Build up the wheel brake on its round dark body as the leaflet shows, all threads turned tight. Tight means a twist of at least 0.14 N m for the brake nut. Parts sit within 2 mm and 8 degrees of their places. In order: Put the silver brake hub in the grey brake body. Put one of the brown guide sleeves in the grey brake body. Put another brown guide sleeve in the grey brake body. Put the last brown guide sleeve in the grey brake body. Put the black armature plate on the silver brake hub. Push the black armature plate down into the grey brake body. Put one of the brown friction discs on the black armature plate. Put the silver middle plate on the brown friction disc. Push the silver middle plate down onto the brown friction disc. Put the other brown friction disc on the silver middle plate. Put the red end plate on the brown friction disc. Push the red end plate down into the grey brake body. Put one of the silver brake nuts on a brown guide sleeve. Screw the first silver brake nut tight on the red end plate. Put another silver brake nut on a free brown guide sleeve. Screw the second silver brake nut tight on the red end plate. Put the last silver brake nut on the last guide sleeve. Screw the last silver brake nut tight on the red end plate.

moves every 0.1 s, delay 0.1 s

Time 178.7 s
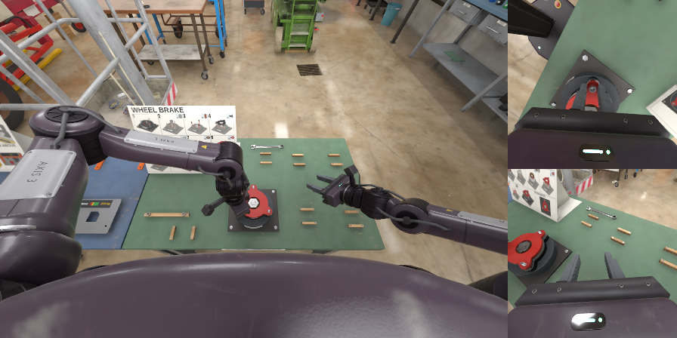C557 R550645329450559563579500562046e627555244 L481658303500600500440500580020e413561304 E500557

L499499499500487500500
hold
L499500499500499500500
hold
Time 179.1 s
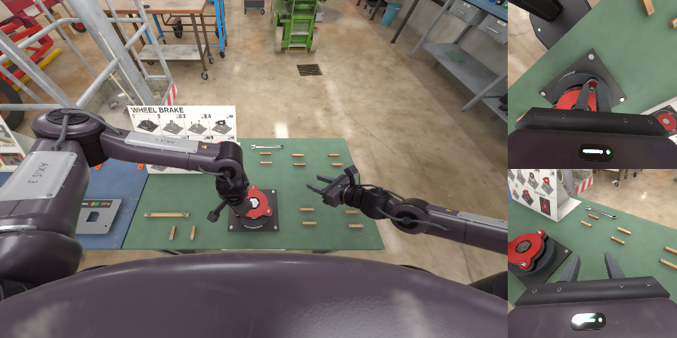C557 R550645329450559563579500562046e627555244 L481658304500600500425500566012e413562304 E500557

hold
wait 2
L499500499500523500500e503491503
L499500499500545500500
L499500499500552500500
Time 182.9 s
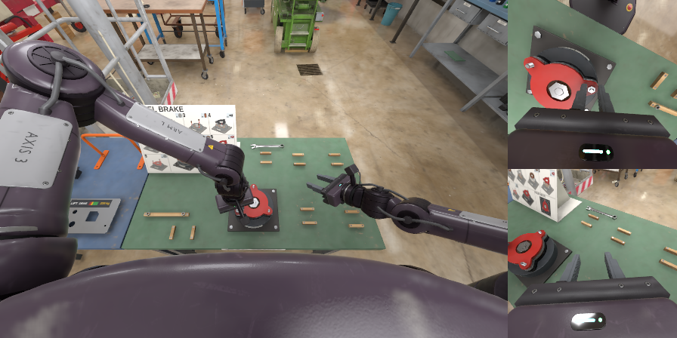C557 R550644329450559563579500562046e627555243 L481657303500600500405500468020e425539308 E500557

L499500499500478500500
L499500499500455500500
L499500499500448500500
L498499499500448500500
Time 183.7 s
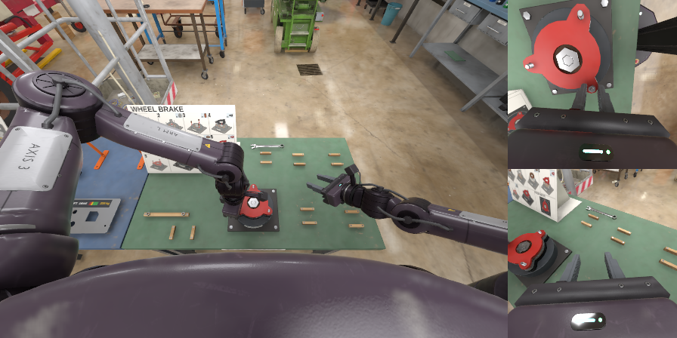C557 R550644329450559563579500562046e627555243 L481657303500600499489499401020e418549307 E500557

L499499499500448500500
L499499499500448500500e496510498
L499500499500448500500
L499500499500447500500
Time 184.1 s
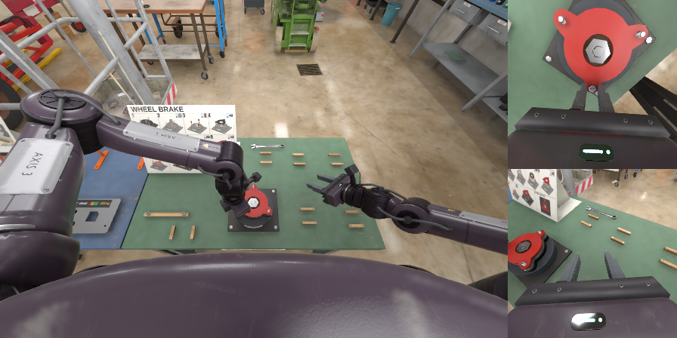C557 R550644329450559563579500562046e627555243 L481658303500600500564500423020e415555306 E500557

L499500499500447500500
L499500499501448500500
L499500499501448500500e498508498
L499499499500448500500e503498501
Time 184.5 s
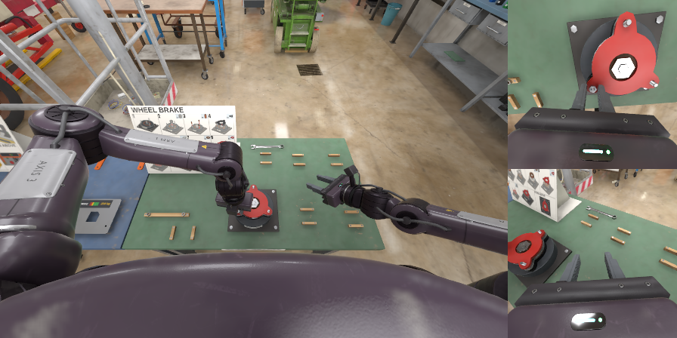C557 R550645329450559563579500562046e627555244 L481658303500600500600500492020e413561304 E500557

L499499499500448500500
L499499499500447500500e501500500
L499500499500447500500e502498501
L499500499500448500500
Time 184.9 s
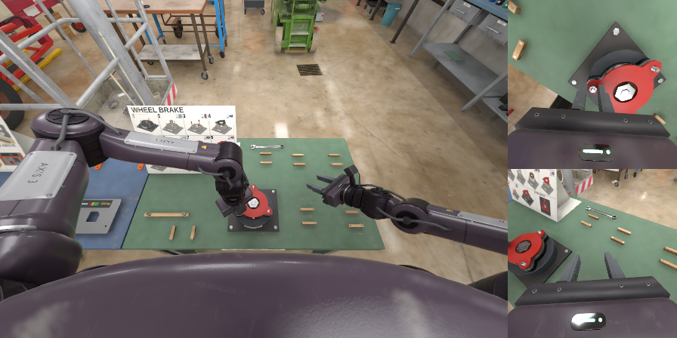C557 R550645329450559564579500562046e627555244 L481658303500600500575500566020e412562304 E500557

L499500498500448500500e500498501
L499499499500447500500
L500499499500447500500e500501500
L499500499500447500500e502498501
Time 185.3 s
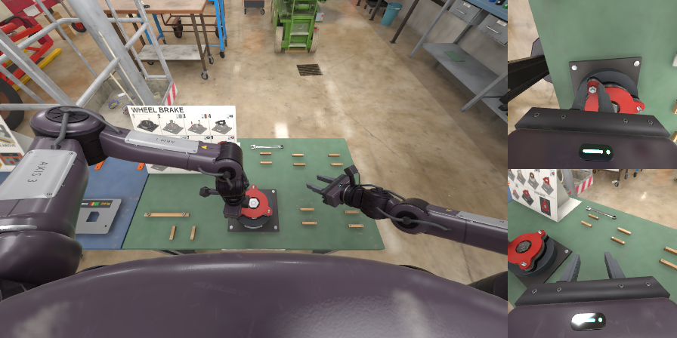C557 R550645329450559563579500562046e627555244 L481658304500600500505500600020e413562304 E500557

L499499499500448500500
L499499499500451500480e500501500
L499500499500468500500
L499500499500487500500
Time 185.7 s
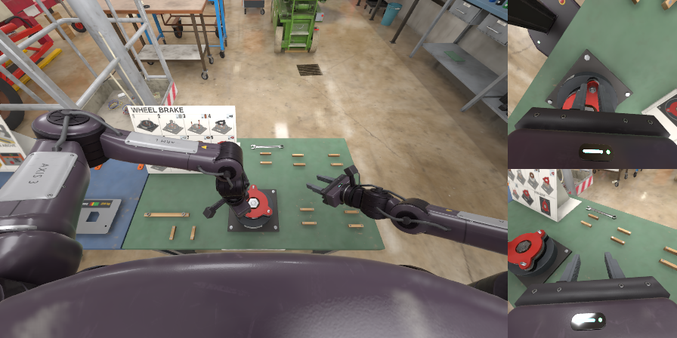C557 R550645329450559563579500562046e627555244 L481658303500600500433500574020e413562304 E500557

hold
L499499499
hold
hold
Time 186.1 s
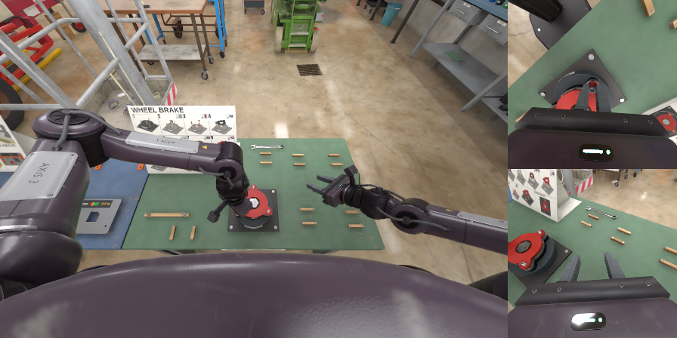C557 R550645329450559563579500562046e627555244 L481659303500600500425500566012e413562304 E500557

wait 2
L499499499500522500500
L499499499500544499500e504488503
L499499499500552499500
L499499499500553500500
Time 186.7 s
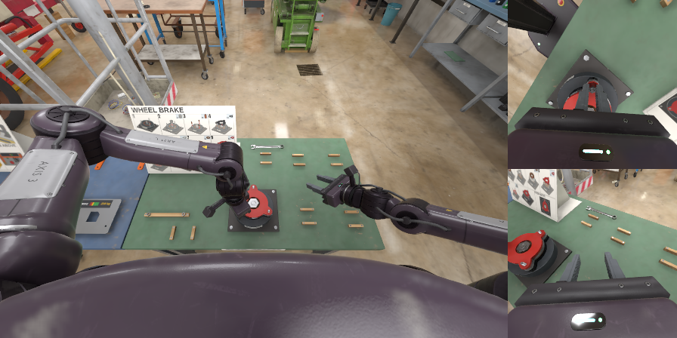C557 R550645329450559564579500562046e627555244 L481659304500600500450500587012e413560305 E500557

L499499499501552500500e507488503
L499499498501552500500
L499499498500553500500e507485504
L499499498500553500500
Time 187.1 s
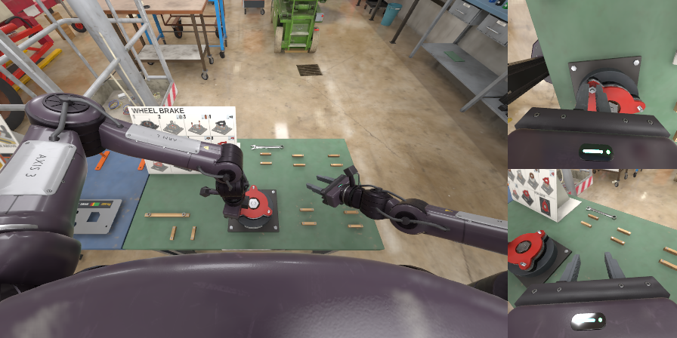C557 R550646329450559564579500562046e627555244 L481659304500600500527500596012e416556306 E500557

L499499498500552500500
L499499498500552500500e511484503
L499499497500553500500
L499499497500553500500
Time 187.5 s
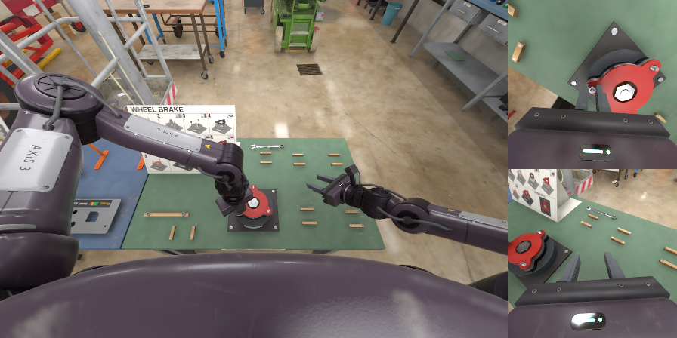C557 R550645328450559563579500562046e627555243 L481658304500600500588500548012e419548307 E500557

L499499497500553500500
L499499497500552500500e507491501
L498499497500552500500e503496500
L498499497500553500500e500501500
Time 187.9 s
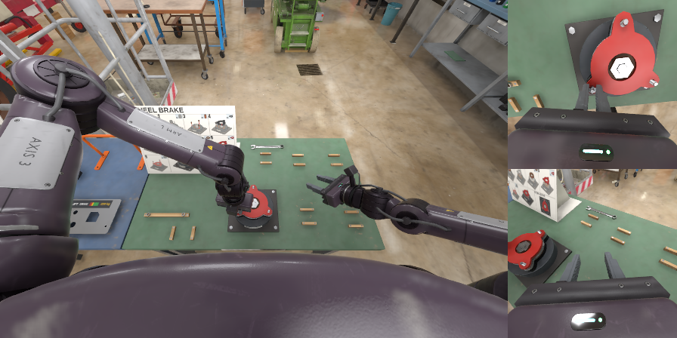C557 R550645328450559563579500562046e627555243 L481659304500600500595500470012e423543308 E500557

L498499497500553501500e502500501
Re500500503 L498499498499552501500e501501501
L498499498499552500500e502499500
L498499498500552500500e500500500
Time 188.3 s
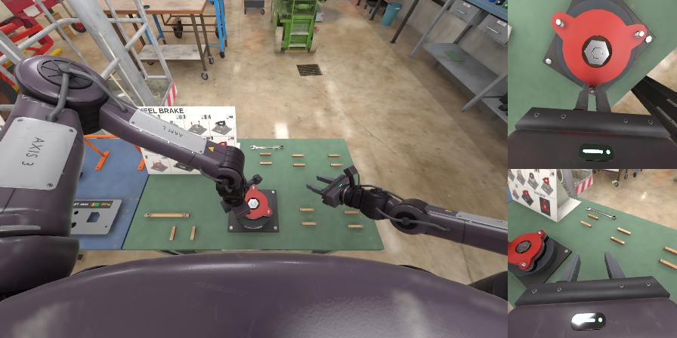C557 R550645328450559564579500562046e626555244 L481659303500600500545500410012e423543308 E500557

L498499498500552500500e500500500
L498499498500552500500e501500500
L498499498500553500500e501500500
L498499498500553500500e500502500
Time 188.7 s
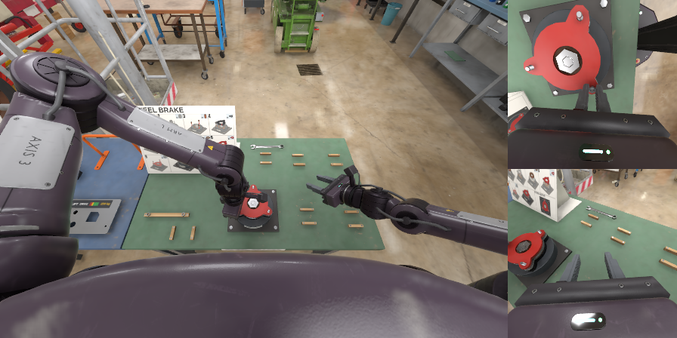C557 R550645328450559563579500562046e627555243 L481659303500600500467500405012e423542308 E500557

L498499499500552500500e500501500
L498499499500549500500
L498499499500531500500
hold
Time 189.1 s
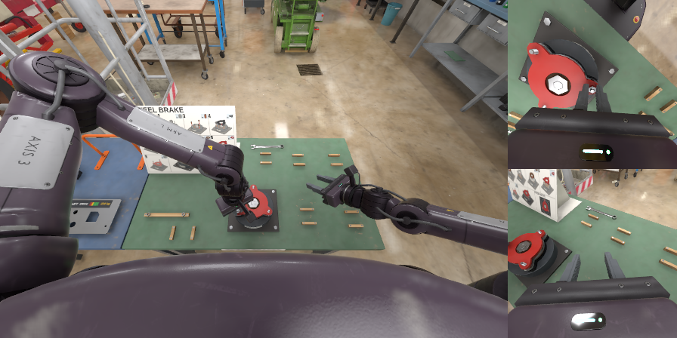C557 R550645328450559563579500562046e627555243 L481659303501600500410500455013e423541308 E500557

L498499498500502501500
hold
hold
L499499498500500500517
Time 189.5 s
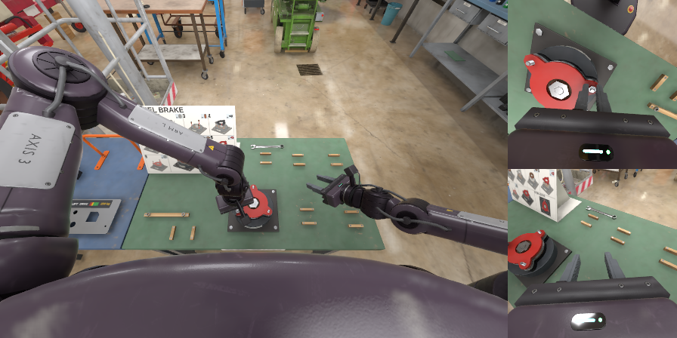C557 R550645328450559563579500562046e627555243 L481659303500600500406500465013e424541308 E500557

hold
hold
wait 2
L499499499
hold
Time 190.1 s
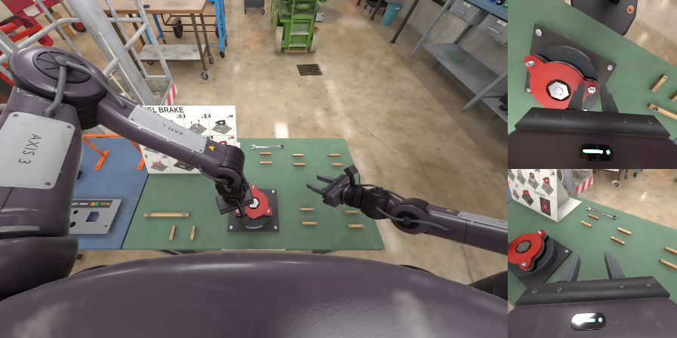C557 R550645329450559563579500562046e627555243 L481658303500600500406500465030e424541308 E500557

hold
L498493499500497500500
L497486499500492500500
L491487500500476500500
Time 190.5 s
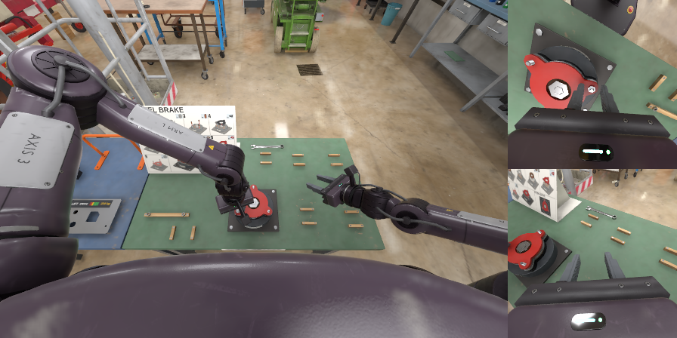C557 R550645329450559563579500562046e627555243 L481657303500600500407500463030e424540308 E500557

L485492499500460500500
L480497499500453500500
L478499500501452500500
L478501500501451500500
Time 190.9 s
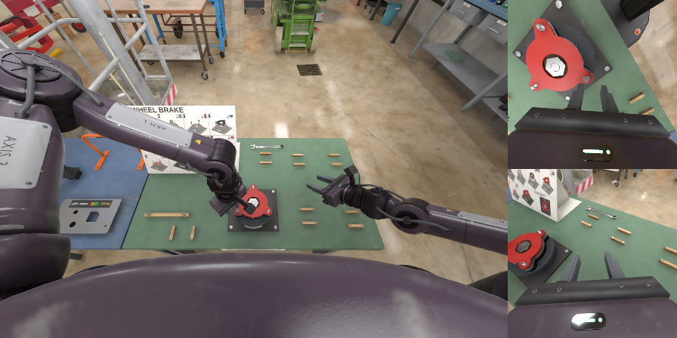C557 R550645329450559563579500562046e627555244 L475654304500600499438500422030e415541306 E500557

L478502499500450500500e475509490
L477503500500450500500e476507489
L476503500500450500500
L476503500500449500500
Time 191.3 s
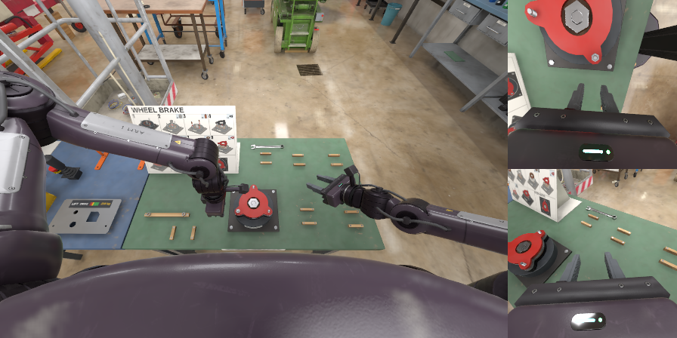C557 R551645329450559564579500562046e627555244 L465655304500600500518500402030e401546299 E500557

L476503499500449500500
L477503500500450500500
L477503499500450500500e479506485
L477503500500450500500e481504484
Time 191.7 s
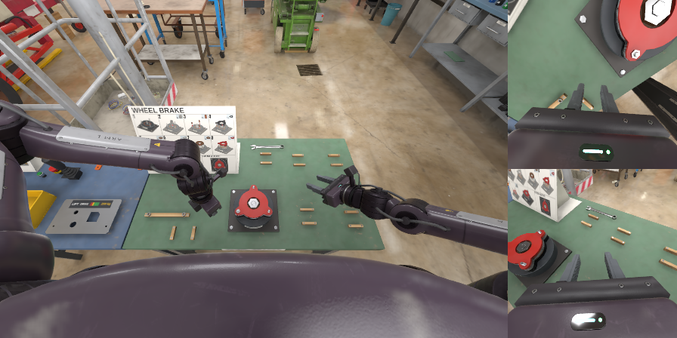C557 R551645329450559563579500562046e627555244 L456656304500600500576500435030e393550294 E500557

L477503500500450500500
L476503500500450501500
L477503500500450501500
L477504500500450500500
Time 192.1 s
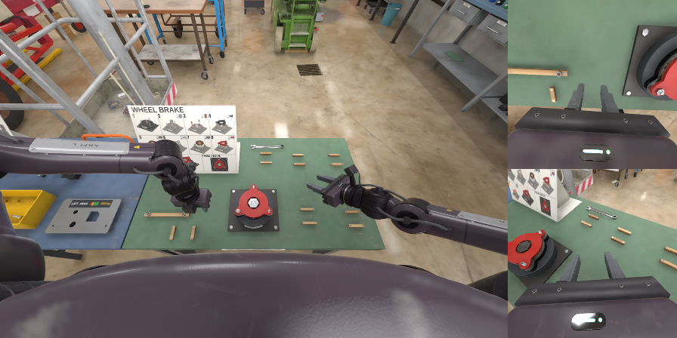C557 R551645329450559563579500562046e627555244 L446657305500600500600500506030e384552285 E500557

L477504499500450500500e486503482
L477504500501450500500e489502483
L477505500501450501500e488504483
L477506499500450500500e491503484
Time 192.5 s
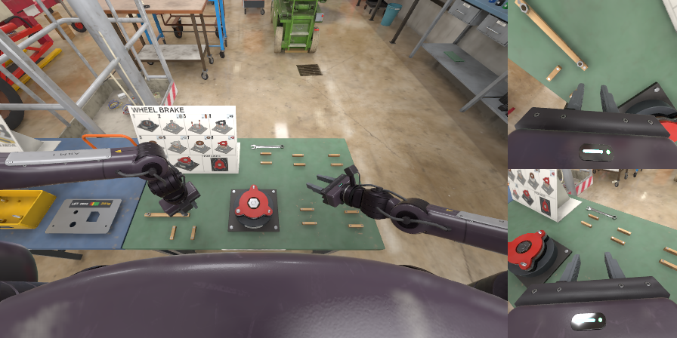C557 R551645329450559563579500562046e627555244 L436659305500600500568500573030e378554277 E500557

L479507500500453500500e492503486
L484508500500464500500
L488509499500477500500
L494506499500489500500
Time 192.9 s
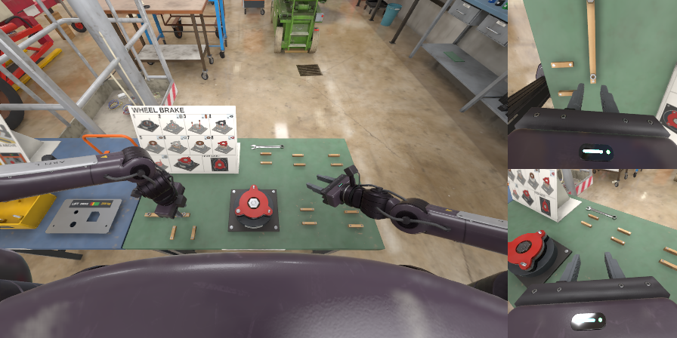C557 R551645329450559564579500562046e627555244 L427663305500600500507500600030e374556270 E500557

hold
hold
L500499499500500500500
L500499499500499500500
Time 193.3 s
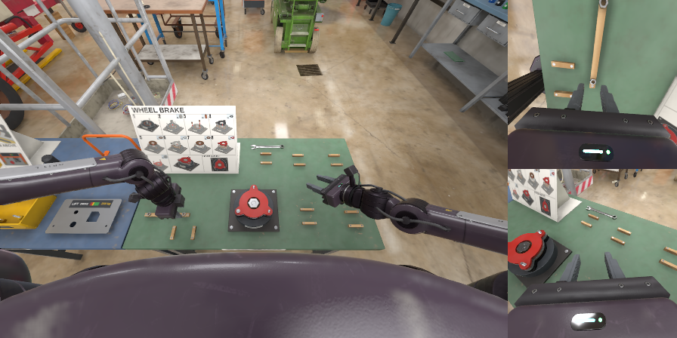C557 R551645329450559563579500562046e627555244 L426665305500600500497500600030e373557269 E500557

L500500499500496500500
L500502499500492500500
L500503500500488500500
L500503500500485500500
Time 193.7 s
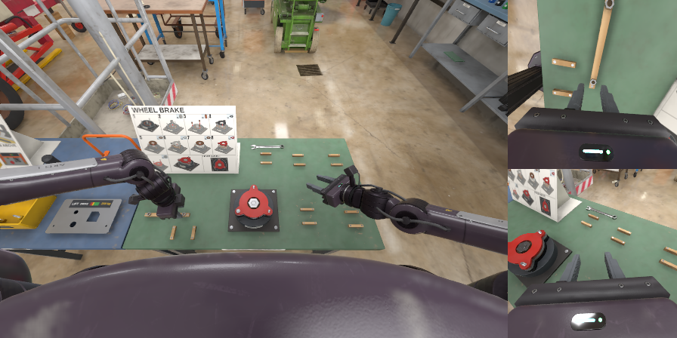C557 R551645329450559563579500562046e627555244 L426665305500600500488500599030e373557269 E500557

L500504499500484500500
L499504499500484500500
L499504500501484500500
L500506500501485500500
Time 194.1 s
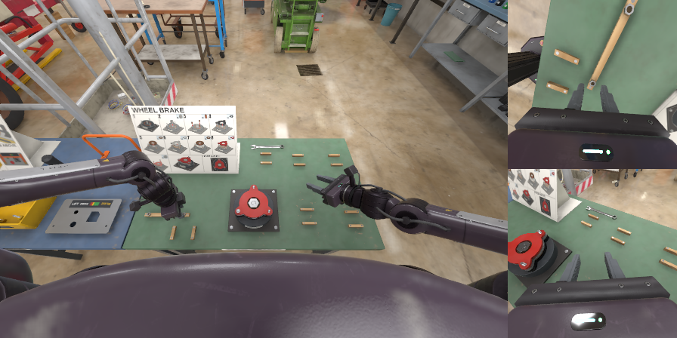C557 R551645329450559563579500562046e627555244 L426667305500600500464500593030e374558269 E500557

L500509499500488500500
L500510499500492500500
L500512499e504503507
L499512499500499500500
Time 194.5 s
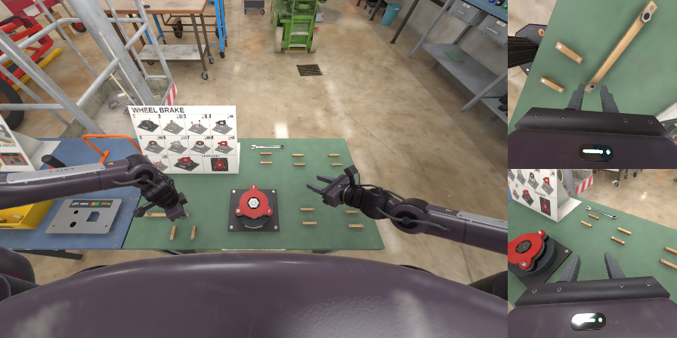C557 R551645329450559563579500562046e627555244 L426671305500600500450500586030e374560270 E500557

L500506499
hold
hold
L499500499500500500469
hold
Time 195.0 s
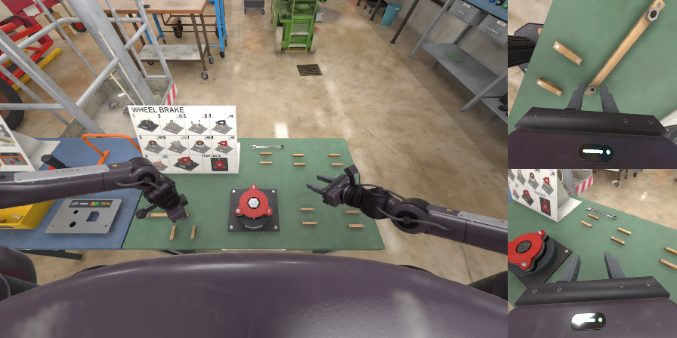C557 R551645329450559563579500562046e627555244 L426674305500600500449500586030e375561272 E500557

hold
hold
hold
L500499499
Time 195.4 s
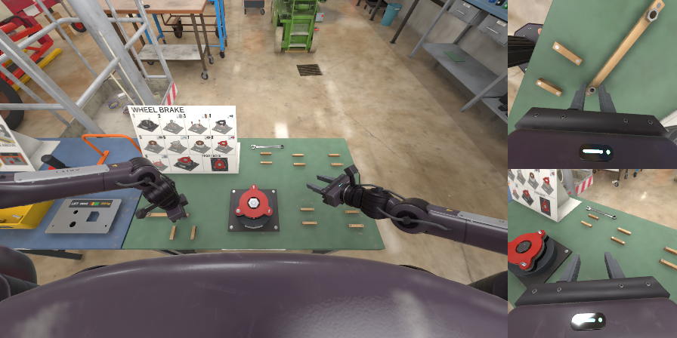C557 R551645329450559563579500562046e627555244 L425674305500600500449500586017e375561272 E500557

hold
hold
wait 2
L501487499
L504475499
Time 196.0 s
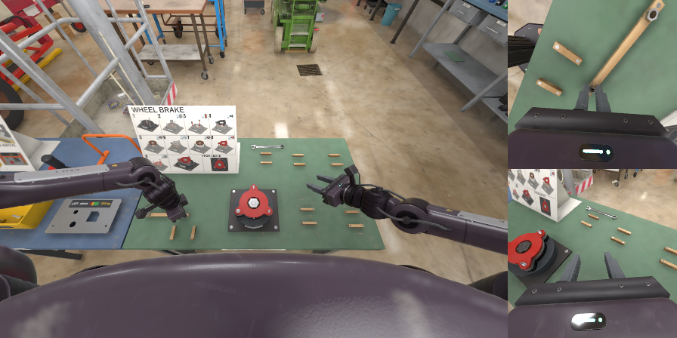C557 R551645329450559563579500562046e627555244 L425673305500600500449500586012e375561272 E500557

L514471499500502500500
L527474498500504500500
L540480498500506500500e517497528
L547485498500507500500e525499536
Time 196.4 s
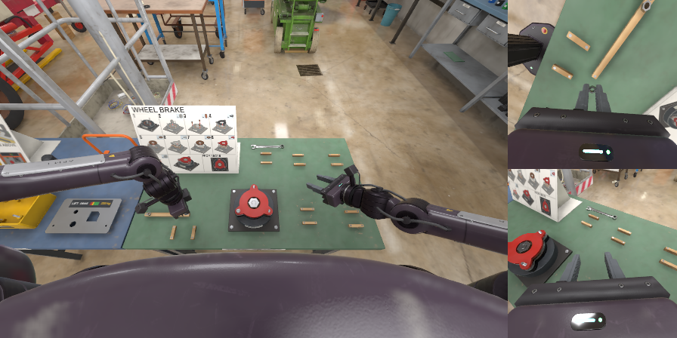C557 R551645329450559564579500562046e627555244 L437661305500600500454500589012e378558277 E500557

L550488498500507500500
L550489498500507500500
L550490497500507500500
L550490497500507500500e542501534
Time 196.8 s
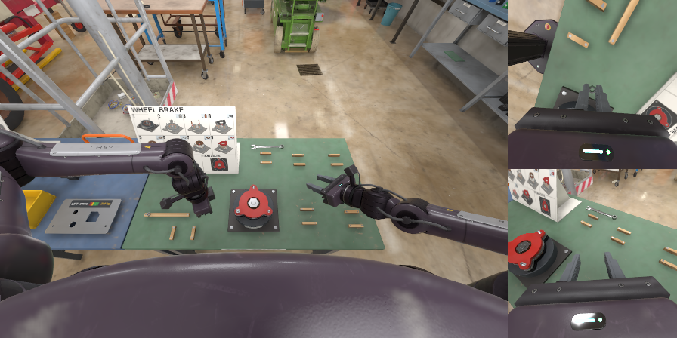C557 R551645329450559563579500562046e627555244 L459656305500600500464500593012e392559292 E500557

L550489497500507500500e547489534
L550489498500507499500e549487529
L550490498500507499500e551487524
Re500500502 L549490498500508500500e552487520
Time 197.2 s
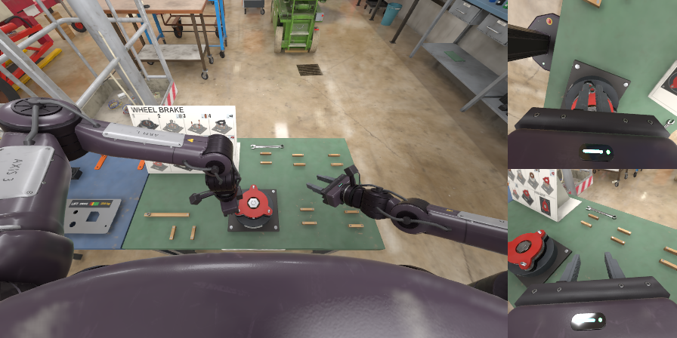C557 R550645329450559563579500562046e627555244 L478652304500600500473500596012e407556303 E500557

L549491497500508500500e551494514
L549493497500507499500e549499509
L544499497500506499500
L537503498500505499500
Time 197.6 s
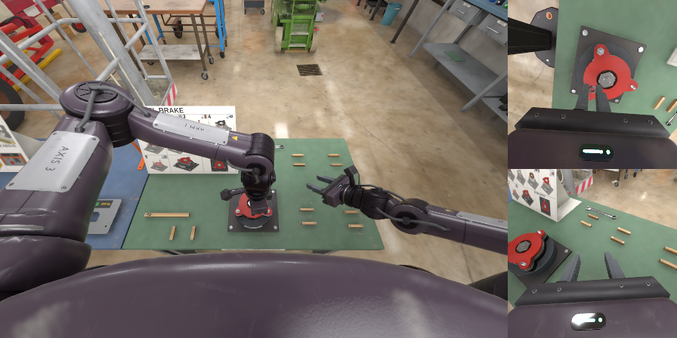C557 R550645329450559564579500562046e626555244 L502650304500600500485500599012e434554310 E500557

L524509499500504500500
L511512499
L502508499
hold
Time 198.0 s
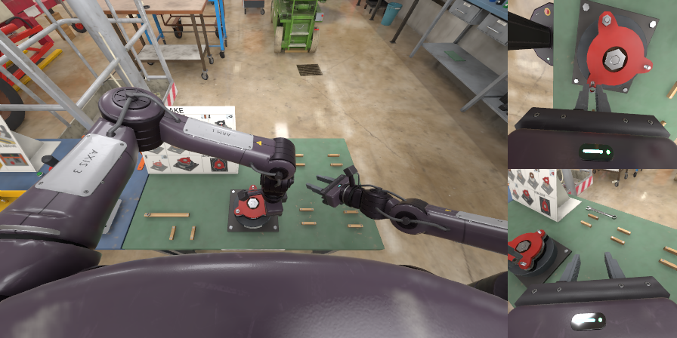C557 R550645329450559563579500562046e626555244 L509654304500600499489500599012e442557310 E500557

L498500499
hold
hold
L499501499
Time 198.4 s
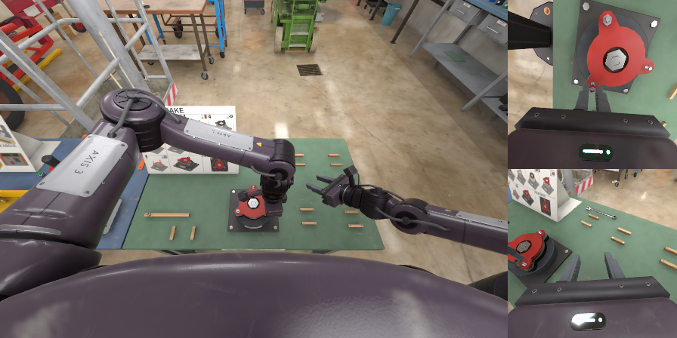C557 R550645329450559563579500562046e626555244 L509654304500600500489500599012e442557310 E500557

L498504499
L498505499
L498506499
L498507499
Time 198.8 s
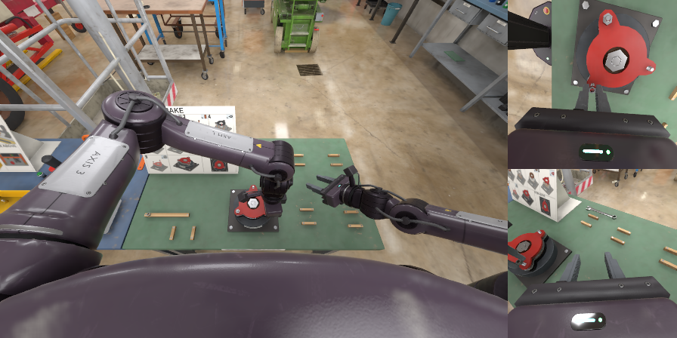C557 R550645329450559563579500562046e626555244 L509656304500600500489500599012e442558310 E500557

L499506499
hold
L499500499
hold
hold
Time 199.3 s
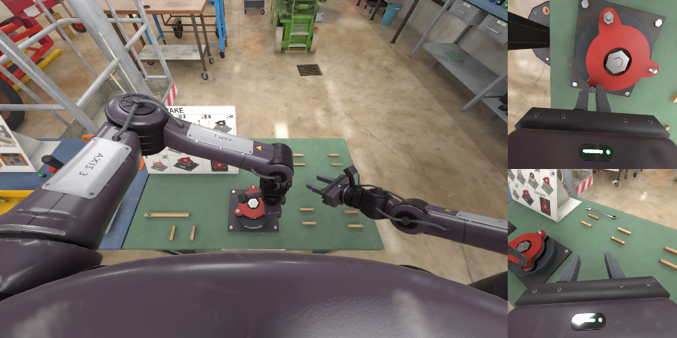C557 R550645329450559563579500562046e626555244 L509658304500600500489500599012e442559310 E500557

L499500499501522500500
L499500499501544500500e508485501
L499500498500551500500
L499500498500551500500
